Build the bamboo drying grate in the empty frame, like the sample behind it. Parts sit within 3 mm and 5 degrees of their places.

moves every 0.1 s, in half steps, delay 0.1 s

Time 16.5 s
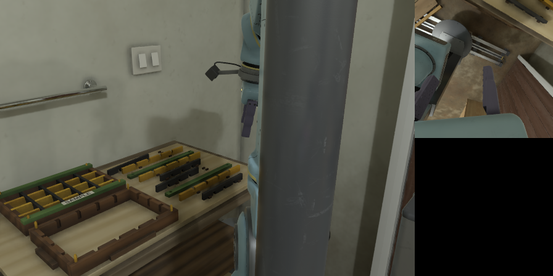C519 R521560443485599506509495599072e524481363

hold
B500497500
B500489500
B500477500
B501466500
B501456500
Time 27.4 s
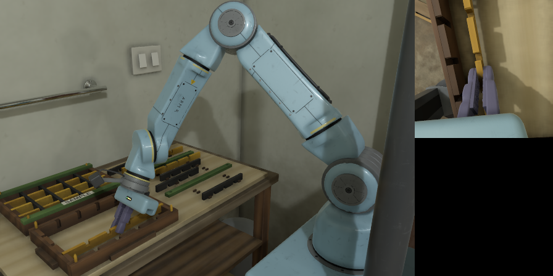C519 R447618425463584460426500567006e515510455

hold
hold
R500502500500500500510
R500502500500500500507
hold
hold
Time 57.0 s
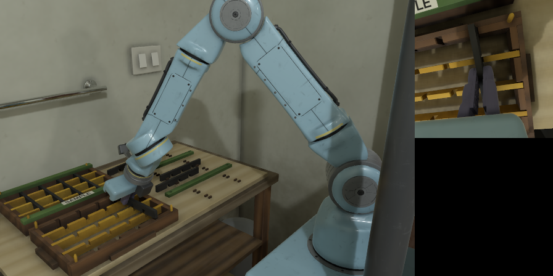C519 R449614454463586535567499574006e514503433

R501510499503500503500
R501508499504500504500
R500506500
R500508500501500501500
R500510500
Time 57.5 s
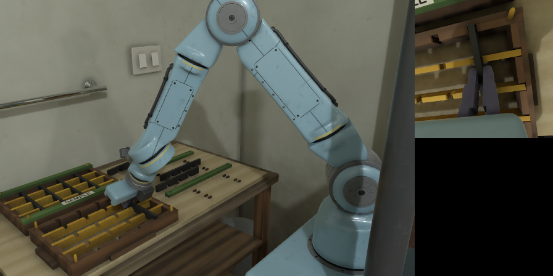C519 R449616454461584537567499574006e512504432

R500510500
R500508500
hold
hold
R500500500
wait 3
R500500500500500500510
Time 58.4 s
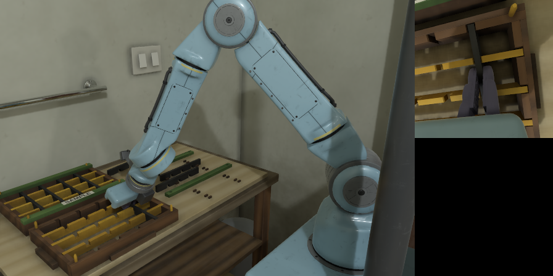C519 R449618454460584537567499574006e511505432

R500500500500500500507
hold
hold
hold
hold
R501484501
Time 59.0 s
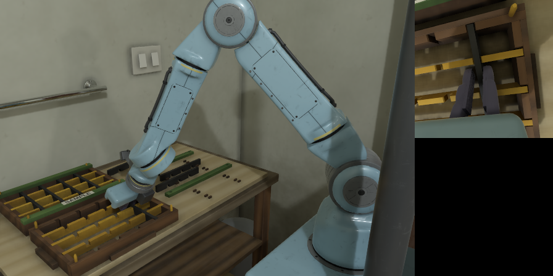C519 R449618454460584537567499574014e511505432

R504464504500502500507
R508446511501516501500e535472496
R515440521501532501500
R529456542500546500500
R540476556500552500500
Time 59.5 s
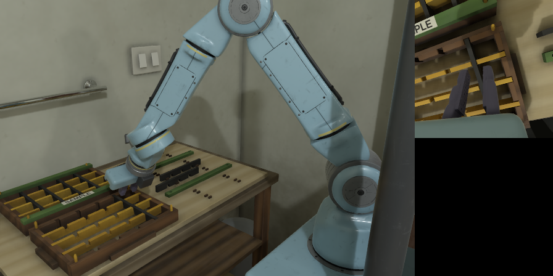C519 R451606457466584543578499562021e518500431

R546492564500554500500
R547498566503556500500
R550500566503556500500
R548502565501556499500
R548500565500556500500
